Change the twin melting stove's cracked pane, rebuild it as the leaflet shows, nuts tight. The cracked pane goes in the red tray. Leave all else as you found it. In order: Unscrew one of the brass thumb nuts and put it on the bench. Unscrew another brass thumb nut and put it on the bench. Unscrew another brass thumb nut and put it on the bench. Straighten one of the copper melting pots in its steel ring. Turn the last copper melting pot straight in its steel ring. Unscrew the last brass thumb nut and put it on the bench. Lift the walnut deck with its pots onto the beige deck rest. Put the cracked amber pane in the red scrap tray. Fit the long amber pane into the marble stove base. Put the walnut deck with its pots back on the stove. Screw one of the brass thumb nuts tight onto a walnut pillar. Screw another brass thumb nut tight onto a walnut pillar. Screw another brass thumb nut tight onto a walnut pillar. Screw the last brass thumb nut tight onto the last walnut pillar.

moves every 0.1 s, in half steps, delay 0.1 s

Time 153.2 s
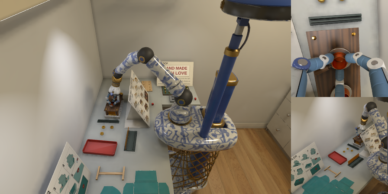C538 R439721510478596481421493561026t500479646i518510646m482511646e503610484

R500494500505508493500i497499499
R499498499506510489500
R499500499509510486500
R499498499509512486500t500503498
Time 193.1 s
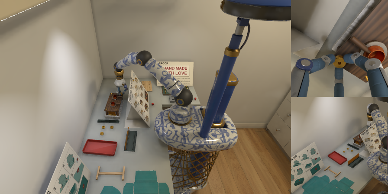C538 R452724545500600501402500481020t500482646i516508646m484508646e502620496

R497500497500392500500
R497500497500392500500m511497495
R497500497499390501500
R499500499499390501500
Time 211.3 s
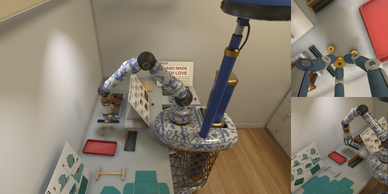C538 R441719457500600501408500460020t500483646i515509646m484509646e503604452

R500592494499542501500e458550483
R500580500499534501500
R501558501499524501500
R501538501499512501500m512496495
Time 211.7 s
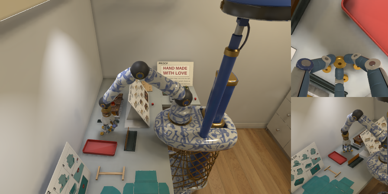C538 R441738453500600500400500491020t500483646i515509646m484509646e495615446

R501526501500504500500
R501520501
R500510500
hold
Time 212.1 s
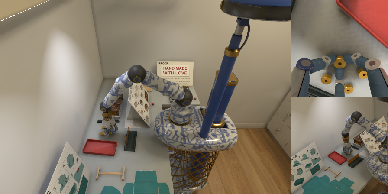C538 R441745454501600500400501497020t500483646i516509646m484510646e492619446

hold
Rt500504498i494497497m506498497
Rt500499500i499500500m500499500
Ri501500500m499500500
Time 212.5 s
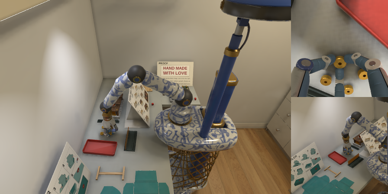C538 R441745454500600500400500497021t500483646i516509646m484510646e492619446

Rt500498500i501501500m499501500
Rt500498500i502501500m499502500
Rt500497500i502501500m498502500
Rt500494500i505503500m495503500
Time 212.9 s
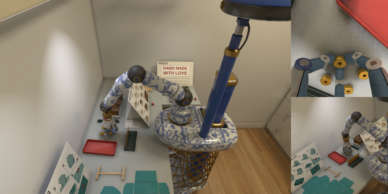C538 R441745454500600500400500497025t500480646i518510647m482511647e492619446

Rt500494500
hold
hold
hold
hold
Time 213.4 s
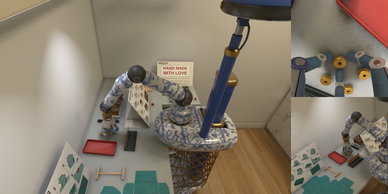C538 R441745454500600500400500497036t500474646i522513647m477514647e492619446

R500480500t500495500i505503500m495502500
R500456500500504500500t500489500i510506500m490505500
R500430500501510501500t500484500i514508500m486508500
R500410500501514501500t500482500i516509500m484509500
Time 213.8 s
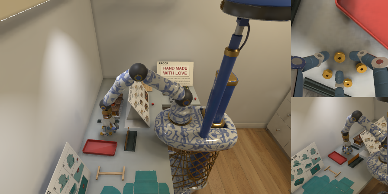C538 R441739454500600500400500499050t500467647i528517647m472516647e494616446

R500400503501516499500t500482500i516509500m484510500
R501402510501516499500t500482500i517509500m484510500
R498420537503518500500t500482500i517510500m483510500
R499442568503520500500t500482500i517510500m483509500
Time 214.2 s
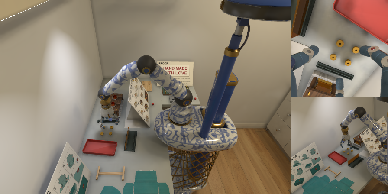C538 R441718455499600501401499511094t500444647i547527647m453528647e504605445

R497468591501520499500t500485500i516510499m483509499
R498486600501518499500t500483500i516509499m484509499
R498494603501516499500
R497492602503516500500t500492500
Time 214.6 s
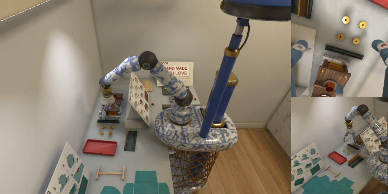C538 R441711476499600502403499526140t500423647i568539647m432539647e506602452

R500492602503516500500
R500494602503516500500
R497494602501518501500
R498492603501518501500
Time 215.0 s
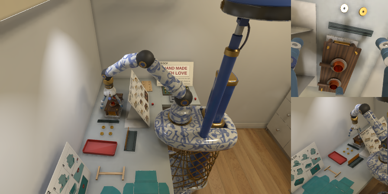C538 R441710498500600504407498538142t500418647i571541646m429541646e503605461

R500492602503516500500
R500494599504516502500
R497494593504514502500
R498494582503512500500
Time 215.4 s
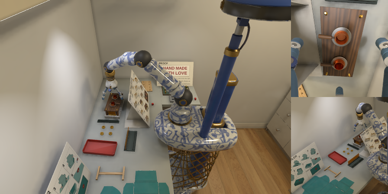C538 R441708521500600505413498549142t500418647i571541646m429541646e500610472

R501496558501510501500
R499498535501506501500
R500498516
hold
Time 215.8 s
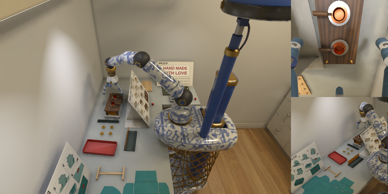C538 R441707532500600506416497554142t500418647i571541646m429541646e498614479

R500500500
hold
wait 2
R500522500e490510495
R501548501500502500500
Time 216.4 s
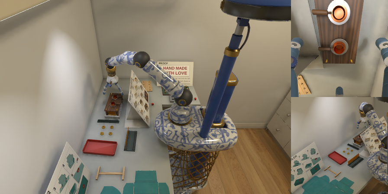C538 R441708532500600506416497554142t500418647i571541646m429541646e498615479

R501562501
R503564503
R501554501
R500542497
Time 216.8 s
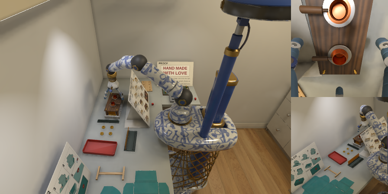C538 R441721533501600506416497555142t500418647i571541646m429541646e494620480

R501532499
R500524500
R500514500
hold
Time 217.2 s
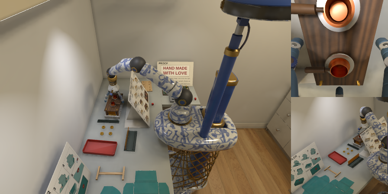C538 R441728533500600506416497555142t500418647i571541646m429541646e492624481

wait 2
Rt500506499i494497500m505497500
Rt500511499i490494500m510494500
Rt500511499i489494500m511494500
Rt500510500i490494500m510494500
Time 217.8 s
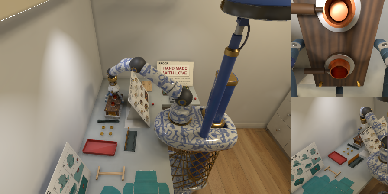C538 R441728533500600506416497555136t500424647i566538647m434538647e492624481

Rt500503501i499499500m501499500
R500498500t500503503i491494503m510494503
Rt500510504i481489504m519489504
Rt500516504i475485503m525486503
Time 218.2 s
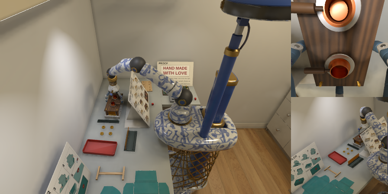C538 R441728533500600506416497555127t500427647i561536647m438535647e492624482

R498500504
R498500513500502500500i478485502m522488502
R498500513t500517502i479485501
R498502507i480484501m517491501
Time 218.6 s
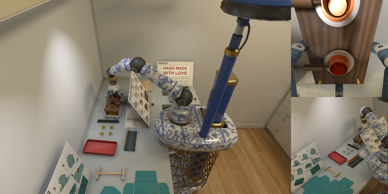C538 R441728534500600506417497555121t500427648i558535648m444532648e492625482

Rm515492501
Ri480483501
hold
R500500500i481482501m514492501
R500500497
Ri481481501
hold
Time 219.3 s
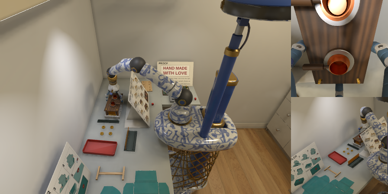C538 R440728535500600506417497556121t500427648i559535648m444531648e492625483

Ri482480501m514491501
hold
Ri483479501
hold
R500496497
R500492497t501517503i483478501m513492501
R500490500
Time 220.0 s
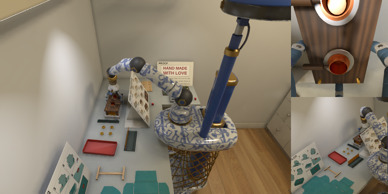C538 R440728534500600506417497556121t500427648i559534648m444531648e492624482

R500490500
Rt501518503m511492501
hold
hold
R501488499t501518503i482478501m510493501
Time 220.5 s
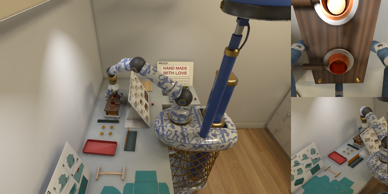C538 R440727535501600507417497556121t500426648i560533648m445531648e492624482

R501478499t501518503
R501470499t501518503
R499464499t501518503m509492501
R499462499t501518503
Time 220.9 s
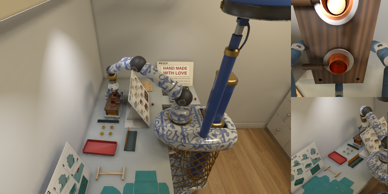C538 R441723534501600507417497556121t500426648i560533648m445531648e493622481

R501470499t502518503
R501482501t502518503
Rt502518503m508492501
R500496500t502518503
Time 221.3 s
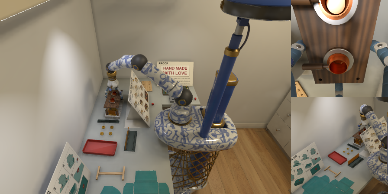C538 R440718534500600507417496556121t500426647i560532648m445530649e495620481

Rt502518503
Rt502518503m507492501
Rt502518503
R501498499t502518503i481479501
R501498499497500500500t502518503
Rt502519503
Rt502519502i481480500
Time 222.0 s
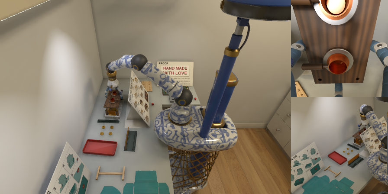C538 R440718534501600506417497556121t500425647i560532648m444530649e494620481

Rt502519502m507493500
Rt502519503m506493501
R502498487499504501500t502519503
R504498465499510501500t502519503m506493501
R504498441499516499500t502519503
R505498424499520499500t503519503
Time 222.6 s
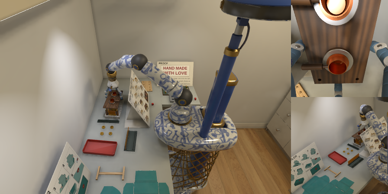C538 R441718531500600506419496558121t500425647i559533648m443529648e495618479

R505498415497524500500t503519503
R505498412497524500500t503519503
R505500412499524499500t503519503
R507498414499524499500t503519503
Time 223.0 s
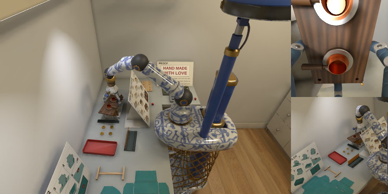C538 R442718513501600506430497571121t500425647i559533648m443529648e496613467

R507498414497524500500t503519503e506488441
R504498414497524500500t503519503e509490441
R504500414497524500500t503519503e510492448
R507500414497522500500t503519503e513490451
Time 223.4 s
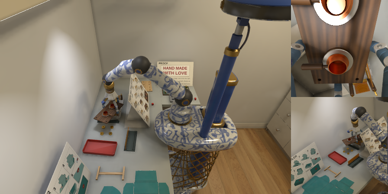C538 R442719494502600506445497583121t500425647i559533648m443529648e497610454

R507498414499522499500t502519503e514492453
R505498412500524500500t502520503e514494453
R505498412499524501500t502520503
R508498415497524500500t502520503
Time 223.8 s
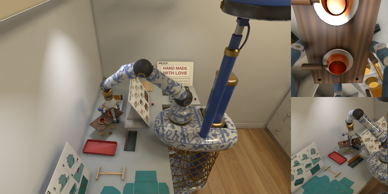C538 R444719474503600505461496592121t500425647i559533648m443529648e500609442

R511498416497524500500t502520503
R512498414499522501500t502520503
R516498416499522501500t502520503
R521498418497524500500t502520503
